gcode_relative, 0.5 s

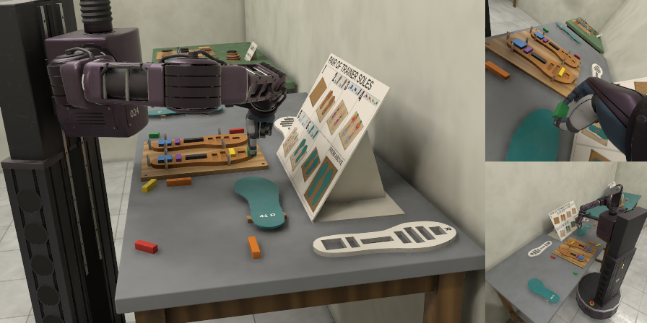R 372 37 93, -11 -4 -99, -26 97 -1, 15, tips 13 19 104, 13 57 105, 6 38 53, -9 35 47, -18 35 43. Base. Camera 628 -1138 502, -22 91 -34, 98 21 -5

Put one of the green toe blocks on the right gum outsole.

G91 G1 X-46.1 Y122.1 Z-11.7 A-0.8 B2.6 C3.5 S0.0
